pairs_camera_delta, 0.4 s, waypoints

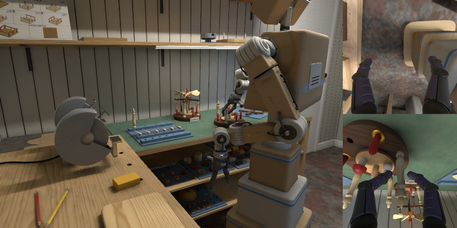R 380 -8 1578, -29 74 61, -84 10 -53, 33, tips 0 -25 146, 0 25 147. L 210 322 1006, 1 97 24, 68 -18 71, 126, tips 0 75 146, 0 -74 147. Base. Camera 1263, -1 -97 -24

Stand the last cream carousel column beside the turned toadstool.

R: position x=-6 y=-12 z=+0 grip=+1 thumb thumb_x=+0 thumb_y=-1 thumb_z=+0 index index_x=+0 index_y=+1 index_z=+0 | L: position x=+0 y=+0 z=+0 rotation rx=+0.0 ry=+0.0 rz=-0.1
